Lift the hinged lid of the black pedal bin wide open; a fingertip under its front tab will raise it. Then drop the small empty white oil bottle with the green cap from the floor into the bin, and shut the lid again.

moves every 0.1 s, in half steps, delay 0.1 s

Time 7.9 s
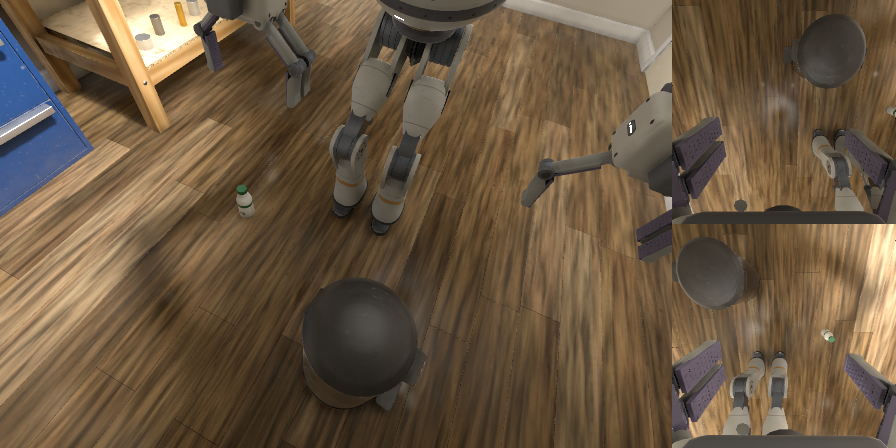C556 R479565351500600500410500543120e453482408 L580569300500600500410500543120e629495344

hold
R500506500 L500506500
R501516502e515496496 L500516500e492496499
R501530502502500499500e524498495 L501530502502500499500e486500501
R500538500e525508494 L501538502e486510501
R500546500e522518493 L500546500e487518500
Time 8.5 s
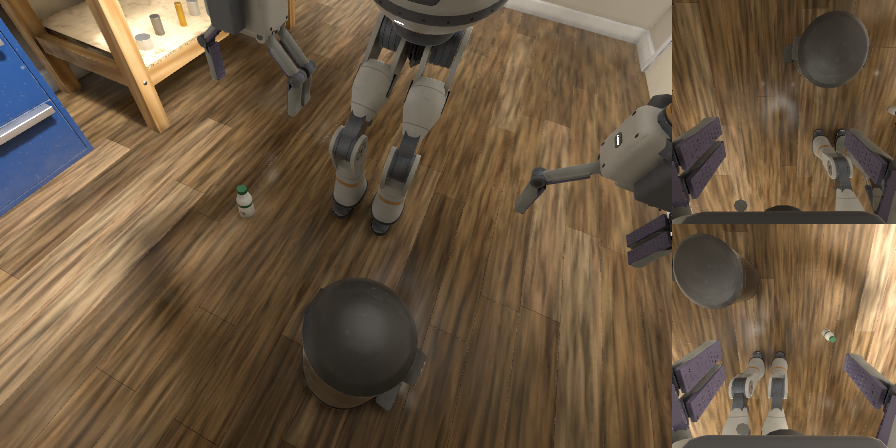C556 R479571351501600501410500543120e457483407 L580575301500600501410500543120e627496343

R500554500e523524490 L500554500e483520498
R500554500e520528490 L500556500e483524498
R500548500e517528492 L500548500e487526500
R500542500e514530495 L500542500e490528500
R499546498e514532492 L500546500e493534498
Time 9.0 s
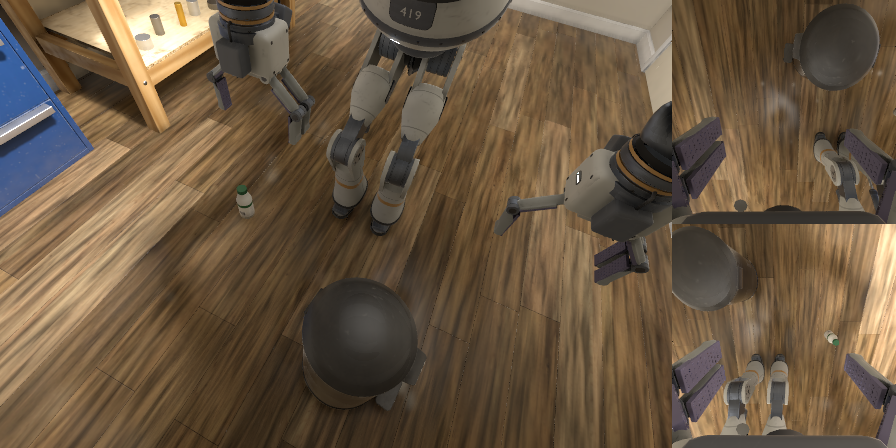C556 R479585351501600500410500543120e461490405 L580589301500600501410500543120e623502343

R499544498e512532493 L499546498e499542496
R500544500e505536494 L499544498e508550494
R500544500e494542495 L500544500e514558492
R500544500e485546496 L500542500e515558494
R500542500e479552498 L500544500e515560494
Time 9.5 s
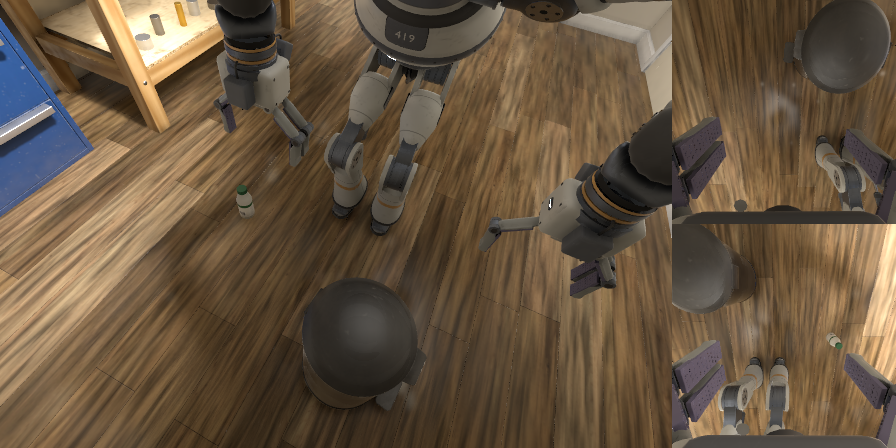C556 R479596351500600500410500543120e461499403 L580600300501600501410500543120e625514342

R500544500e474558499 L500546500e515564494
R500546500e473560498 L500546500e517568492
R499548498e472562496 L499546498e517568492
R500544500e470562497 L500544500e517566492
R500542500e472560499 L500542500e515564494
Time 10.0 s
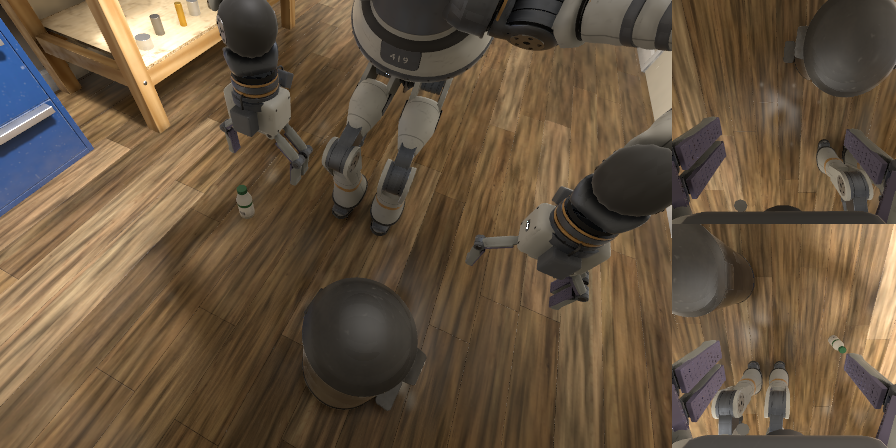C556 R479606351500600500410500543120e454514403 L580610300501600501410500543120e629531340

R500536500e474556499 L500536500e515562496
R500526500e478550504 L500528500e515556496
R500512500498500501500e485530504 L500512500498500501500e510534500
hold
hold
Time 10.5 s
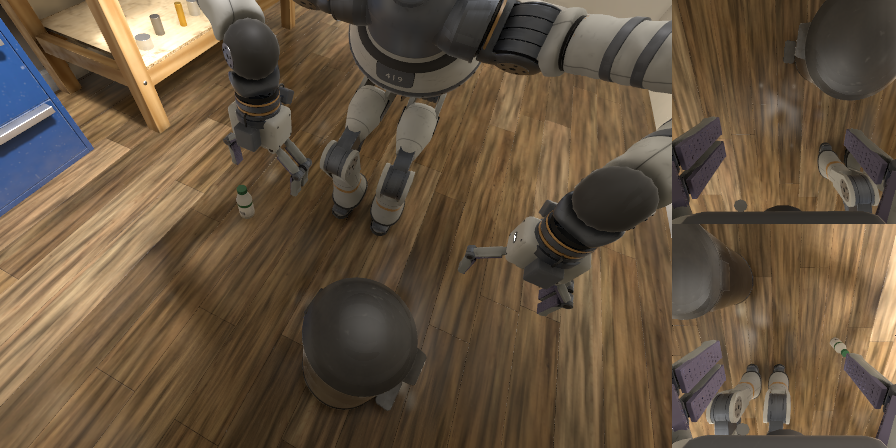C556 R479611351500600499410500543120e450523404 L580615300500600500410500543120e632541340

hold
hold
hold
R484532519498498497460e464530515 L495512494501500504484e505516496
R470564537494494492460e427562532 L492522486501498512500e512532496
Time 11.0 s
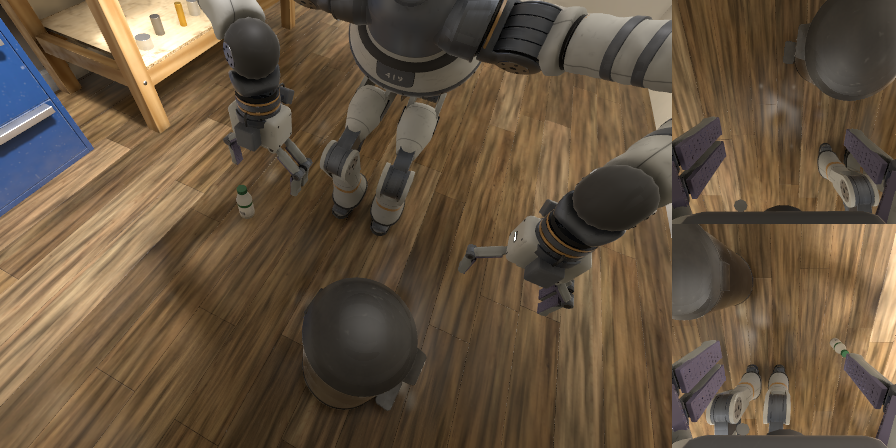C556 R477615353501600499409502542120e448525404 L579617300498600500410498543120e632542339

R461584552491492492460e409586548 L487532480500498517500e515542496
R461586554490492493500e416592558 L488534477498498521500e517542500
R459590558490494493463e432582563 L486540475497498522500e513544498
R457590560492494493500e450566563 L485540474498498524500e512538496
R458588561492494493500 L484540475500498523500
